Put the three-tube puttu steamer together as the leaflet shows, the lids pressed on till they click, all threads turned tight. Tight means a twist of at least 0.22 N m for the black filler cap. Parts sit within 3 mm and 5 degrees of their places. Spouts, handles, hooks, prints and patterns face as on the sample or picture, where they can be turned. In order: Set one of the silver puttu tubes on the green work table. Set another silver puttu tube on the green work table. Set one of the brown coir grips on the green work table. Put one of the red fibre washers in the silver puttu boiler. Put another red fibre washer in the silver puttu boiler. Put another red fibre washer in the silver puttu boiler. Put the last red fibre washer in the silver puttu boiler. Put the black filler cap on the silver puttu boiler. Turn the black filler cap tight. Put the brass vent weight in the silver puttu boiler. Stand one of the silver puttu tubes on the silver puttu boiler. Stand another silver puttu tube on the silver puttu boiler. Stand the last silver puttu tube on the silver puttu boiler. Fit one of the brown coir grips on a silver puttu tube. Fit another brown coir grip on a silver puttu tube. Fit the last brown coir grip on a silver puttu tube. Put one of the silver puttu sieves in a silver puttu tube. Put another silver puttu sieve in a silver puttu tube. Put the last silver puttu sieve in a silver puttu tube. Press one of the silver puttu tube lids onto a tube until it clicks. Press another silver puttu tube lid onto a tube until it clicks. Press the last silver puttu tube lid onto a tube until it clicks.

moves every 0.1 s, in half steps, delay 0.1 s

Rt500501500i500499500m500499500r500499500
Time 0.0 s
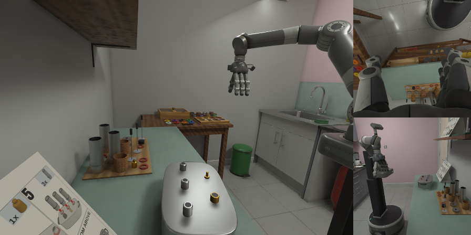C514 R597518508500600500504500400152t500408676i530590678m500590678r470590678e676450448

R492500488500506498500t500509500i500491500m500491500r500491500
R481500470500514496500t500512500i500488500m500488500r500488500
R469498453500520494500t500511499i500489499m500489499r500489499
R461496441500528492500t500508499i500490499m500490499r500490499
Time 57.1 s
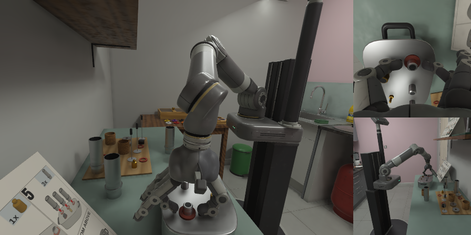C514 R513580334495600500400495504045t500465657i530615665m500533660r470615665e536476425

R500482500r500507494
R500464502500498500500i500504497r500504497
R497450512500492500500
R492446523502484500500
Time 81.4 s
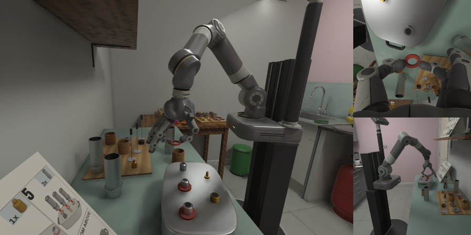C514 R506561395494599512404497473031t500472658i530595677m500526660r470595676e546448469

R531512445500530500500e484518461
R523512451500526500500
R513508473500514498500
R503502492498504500500
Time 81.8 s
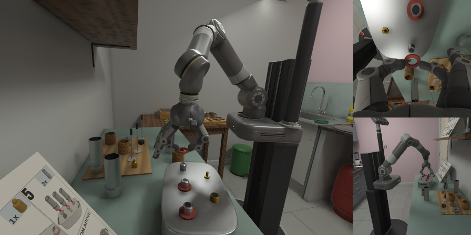C514 R512563384497599514400497494031t500472658i530595677m500526660r470595676e543451459

Rm500493497r500499500
Rt500503499i500501499m500495498r500501500
R500504500t500502499i500506497m500496499r500506497
R500518502i500509496r500509496
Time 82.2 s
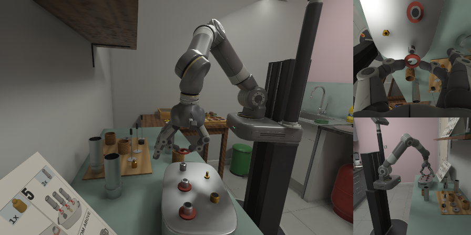C514 R512563384496599513400497495031t500472658i530595676m500526660r470595676e543451459

R500532502i500509495r500508496
R500536500i500506496r500506497
R500532500
R500526500i500503498m500496498r500503498
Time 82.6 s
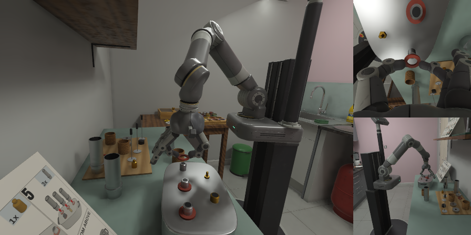C514 R512570384497599513400497495031t500472658i530604671m500526660r470604672e541454458

R502520500
R500516500500500500500
R500516502
R500516502
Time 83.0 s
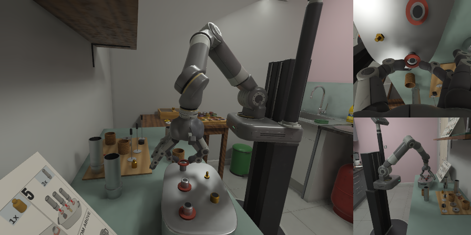C514 R513575384497599513400497495031t500472658i530606670m500526660r470606670e539456456

R500514500
R500514500
R500514500
R500514500
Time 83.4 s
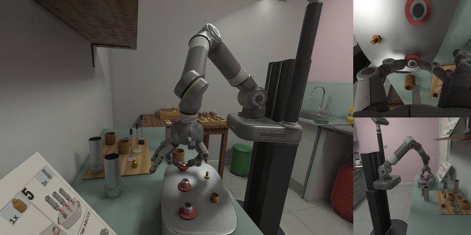C514 R513578384497599514400497495031t500472658i530606670m500526660r470607670e538457456

R500514500
hold
hold
hold
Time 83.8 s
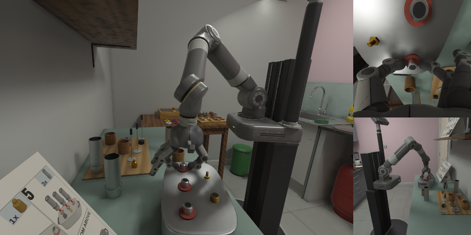C514 R512580384497599513400497495031t500472658i530606670m500526660r470607670e537458455

Rt500501499m500498499
Rt500501500m500499500
Rt500498500m500502500
Rt500497500m500503500
Rt500494500i500502499m500506500r500502499
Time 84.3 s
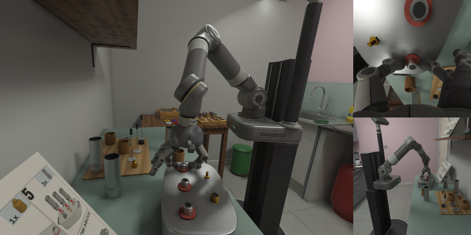C514 R513580384497599513400497495032t500472658i530606670m500527660r470607670e537458455

Rt500494500i500510494m500506500r500510494
Ri500512492r500513491
Ri500513491r500512491
Ri500509493r500508493
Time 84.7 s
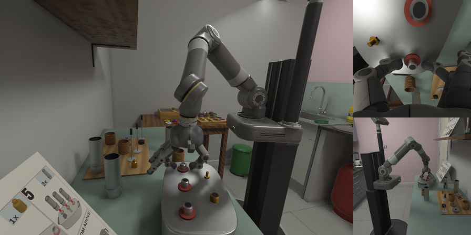C514 R512580384497599513400497495044t500466658i530616664m500533660r470617664e537458455

Ri500506495r500506495
R500490500e498500504
R500472500i500503497e505492510
R498450502502490500500
